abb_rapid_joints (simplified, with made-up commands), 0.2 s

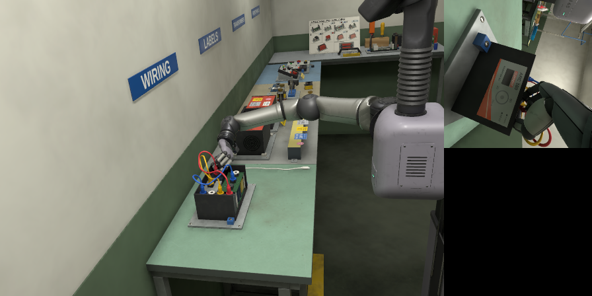R joints 86 43 81 50 -15 -77 -159, 604 -145 944, 55 61 -57, -68 72 12, 0, tips 10 32 89, 15 50 93, 6 38 52, -9 36 47. Torso joints 745. Base. Camera 236 927 1523, 27 -87 -40, -96 -24 -12
MoveAbsJ [85.6,42.8,80.6,50.4,-15.0,-77.1,-159.0], v10, fine, tool0;
g_MoveTo 0.0;
Set_thumb [10.1,32.0,89.0];
Set_index [14.9,49.7,92.9];
Set_middle [5.7,37.9,52.1];
Set_ring [-8.6,36.1,46.8];
Set_torso [745.3];
Set_base [0.0,0.0,0.0];

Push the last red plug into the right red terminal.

MoveAbsJ [84.6,41.9,80.3,48.2,-15.2,-77.9,-159.8], v50, fine, tool0;
Set_thumb [18.8,54.1,72.0];
Set_index [22.2,23.1,70.6];
Set_middle [5.7,37.9,52.0];
Set_ring [-8.6,36.2,46.7];
Set_base [0.1,0.0,0.0];
